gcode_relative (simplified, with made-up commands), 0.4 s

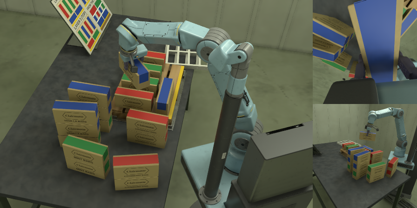R 439 375 1075, 16 3 -99, 20 -98 0, 57. Base. Camera -735 663 2072, 66 -24 -71, -31 -95 3

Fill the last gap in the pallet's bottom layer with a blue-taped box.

G91 G1 X60.2 Y-72.4 Z-11.9 A0.0 B-0.3 C-11.3 S47.1
